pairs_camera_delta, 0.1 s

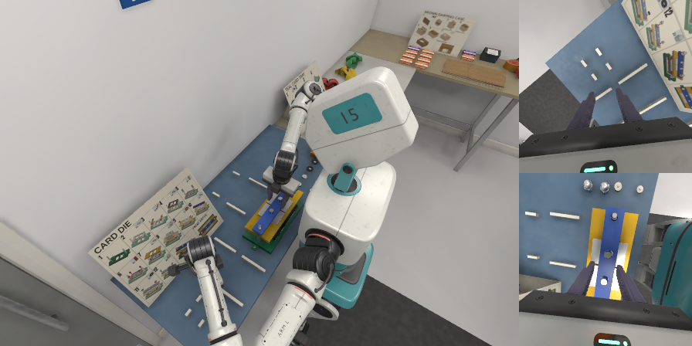R 70 113 1063, -5 58 81, 83 47 -29, 52. L -154 367 866, -2 66 75, -49 -66 57, 50. Base. Camera 1896, 2 -66 -75

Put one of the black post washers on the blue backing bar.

R: position x=+13 y=-42 z=+9 rotation rx=-0.4 ry=-0.2 rz=-0.5 | L: position x=+0 y=-1 z=+0 | base forward=+0 left=+0 turn_left=+0.0
